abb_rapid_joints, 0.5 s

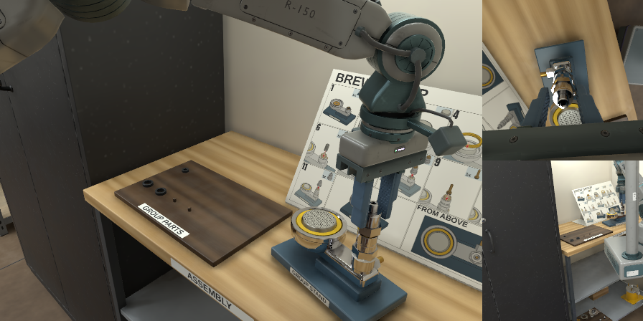R joints -10 55 -30 61 26 71 -119, 716 -51 158, -1 -1 -100, -98 -19 1, 35. Torso joints 574. Camera 412 -429 468, 26 85 -45, 96 -29 0
MoveAbsJ [-10.0,54.7,-30.3,61.1,25.5,70.5,-118.9], vmax, fine, tool0;
g_MoveTo 34.9;
Set_torso [574.3];

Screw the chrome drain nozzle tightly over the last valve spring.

MoveAbsJ [-5.3,52.8,-20.0,61.2,16.9,68.8,-163.5], vmax, fine, tool0;
g_MoveTo 4.3;
Set_torso [573.5];
